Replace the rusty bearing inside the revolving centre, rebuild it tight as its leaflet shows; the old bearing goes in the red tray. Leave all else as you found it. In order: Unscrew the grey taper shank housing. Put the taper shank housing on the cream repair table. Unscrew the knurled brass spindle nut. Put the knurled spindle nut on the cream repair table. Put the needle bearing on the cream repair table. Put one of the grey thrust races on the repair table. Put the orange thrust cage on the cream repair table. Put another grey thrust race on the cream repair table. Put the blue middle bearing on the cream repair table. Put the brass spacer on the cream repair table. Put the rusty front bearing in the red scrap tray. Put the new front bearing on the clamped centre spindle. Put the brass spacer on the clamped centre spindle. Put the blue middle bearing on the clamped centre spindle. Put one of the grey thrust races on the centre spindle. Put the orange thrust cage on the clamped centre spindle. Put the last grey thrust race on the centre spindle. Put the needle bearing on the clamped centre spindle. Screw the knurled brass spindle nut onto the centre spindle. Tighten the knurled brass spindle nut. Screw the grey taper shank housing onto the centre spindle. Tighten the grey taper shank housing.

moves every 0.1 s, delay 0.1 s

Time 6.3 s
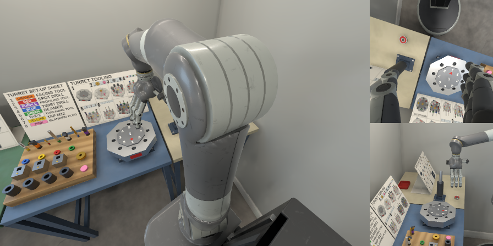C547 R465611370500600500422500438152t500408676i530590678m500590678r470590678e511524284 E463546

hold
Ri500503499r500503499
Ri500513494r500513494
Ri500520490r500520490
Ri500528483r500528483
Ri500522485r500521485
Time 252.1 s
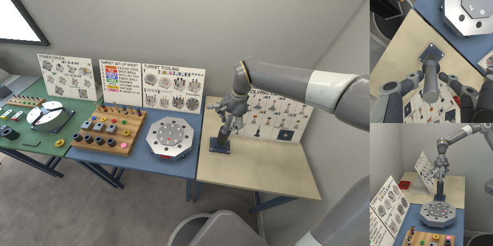C552 R554640358500600500444500583034t500470676i530624657m500528678r470625656e592543271 E546552

Re504504502
R501500500499499500500
hold
hold
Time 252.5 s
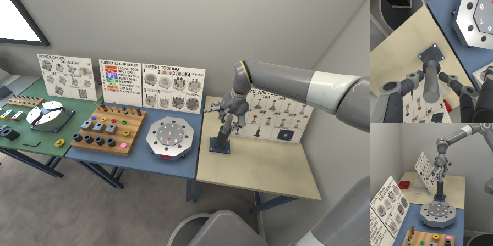C552 R554640358500600499431500572034t500470676i530624657m500528678r470625657e594545271 E546552

R499500500t500504500m500496500
R499501500t500505500m500495500
Rt500505500
R499500500t500500499m500495500
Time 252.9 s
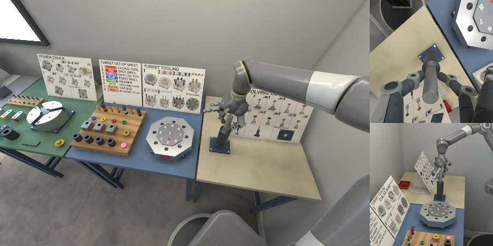C552 R554640358500600499431501572028t500473676i530624657m500524678r470625657e594545272 E546552

Rt500499500m500495500
Rt500507498m500491497r500498501
R500500500t500521493i500497503m500474489r500494505
Rt500533486i500493506m500459477r500493506
Rt500534484i500492506m500455473r500492506
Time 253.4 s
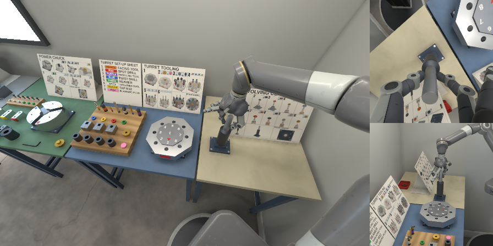C552 R554640358500600499431501572023t500475676i530623659m500521678r470621659e594545272 E546552

R500499500501503500500t500534483i500492506m500454472r500492506
R500499501501521500500t500534484i500492506r500492506
R500499501500540500500i500492505r500492505
R500499501500548500500t500533484i500492505r500492505e489493499
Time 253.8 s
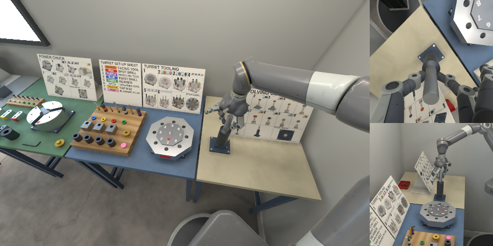C552 R554640358500600500442500581022t500476675i530614665m500521677r470613666e593544271 E546552

R500499500500549500500i500492505r500492505
R500499500500550500500i500492505r500492505
R500499500500550499500i500492505r500492504e488494498
R500499499500549499500i500494503r500492504
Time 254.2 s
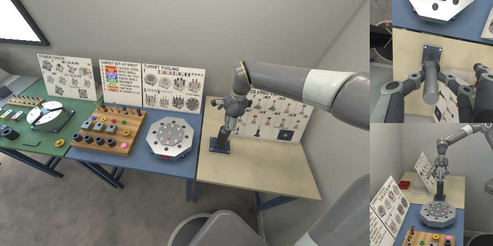C552 R554640358500600500522500598022t500476675i530603673m500521677r470602673e586540270 E546552

R500499499500549500500
R500499499500550500500
R500499499500550500500i500497501m500453472r500498501
R500499498500549500500e490495498
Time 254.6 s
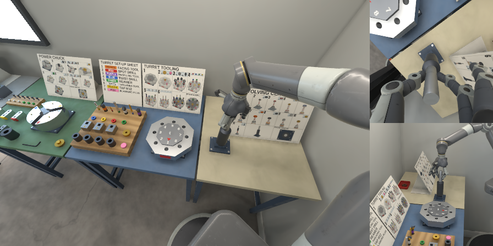C552 R554640358500600500583500556022t500476675i530598675m500521677r470596676e580537269 E546552

R499499498500548500500
R499499498500543500500
R499499498500537500500
R499499498500534500500
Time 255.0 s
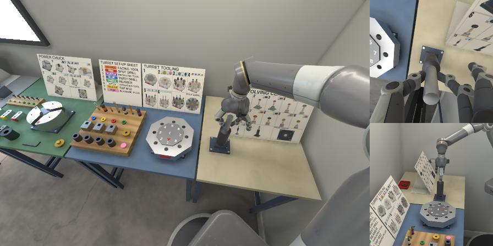C552 R554640358500600500600500497021t500476675i530595676m500521677r470595676e577536269 E546552

R499499498500534500500
R498499498500534500500e495498499
R498499498500534500500
R498499498500535501500
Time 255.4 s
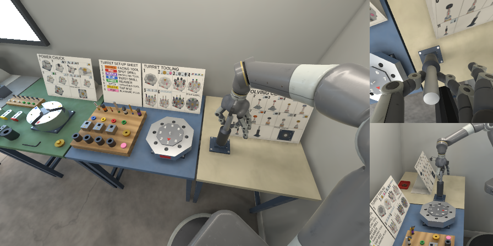C552 R554640358501600500585499448021t500476675i530595676m500521677r470595676e574535268 E546552

R498499498500533501500
R497499497499521500500
hold
hold
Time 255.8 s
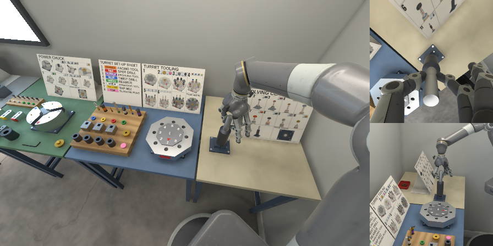C552 R555640358501600500556500417020t500477675i530595676m500520677r470595676e571534268 E546552

R495499496500501501500t500524490i500499500m500463481
Rt500509497m500486495
R494498496t500499500i500501500m500501500
R494497496t500498500i500501500m500502500
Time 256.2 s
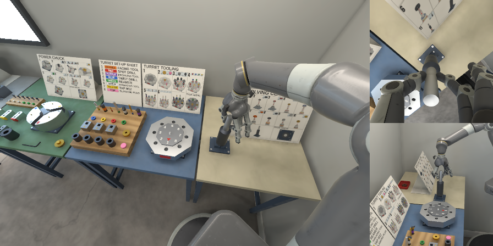C552 R555640358501600500555500417021t500476675i530594676m500521678r470595676e571534268 E546552

R495492497t500497500m500502500
R499483498t500497500m500502500
R501469500t500488500i500514492m500512500r500514492
R501458500t500480500i500519489m500521499r500519489
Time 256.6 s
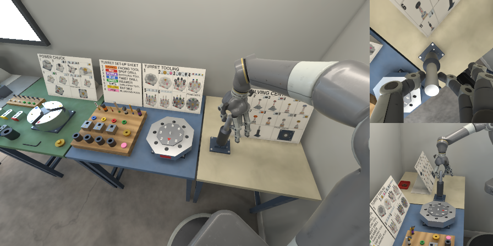C552 R554636358500600500555500416028t500473675i530596676m500525678r470595676e570533266 E546552

R501452499t500474500i500520488m500526500r500520488
R505453498t500478500i500516489m500521500r500517488
R516461494i500510492r500511491e501495488
R527472490i500506494r500507494
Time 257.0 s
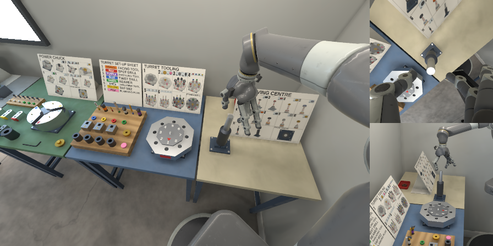C552 R556614357500600500555500416081t500447676i530620661m500552678r470619662e568529259 E546552

R538483486i500503497r500504497
R541491484i500505496
R532496487
R521498492t500499500
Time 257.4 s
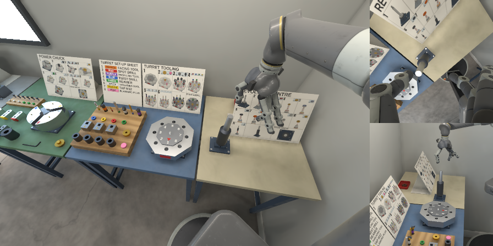C552 R571607351500600500555500416088t500443676i530622659m500555678r470625657e569527253 E546552

R510499497i500501499
hold
hold
hold
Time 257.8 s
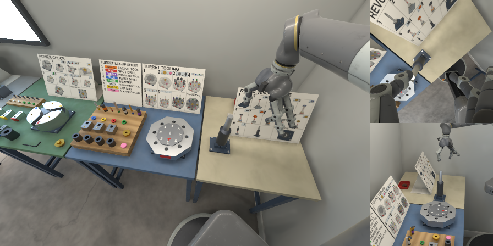C552 R575607350500600500555500416089t500443676i530625657m500555678r470625657e569527252 E546552

hold
hold
hold
hold
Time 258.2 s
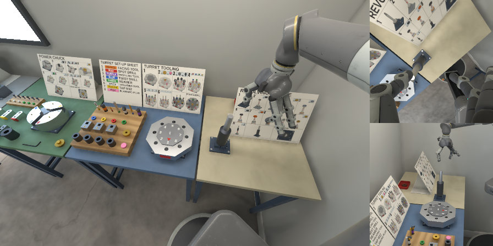C552 R575607350500600500555500416089t500443676i530625657m500555678r470625657e569527252 E546552

hold
hold
hold
hold
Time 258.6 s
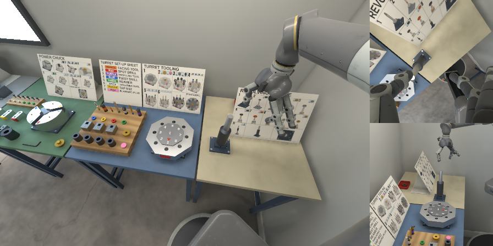C552 R575607350500600500555500416089t500443676i530625657m500555678r470625657e569527252 E546552

done
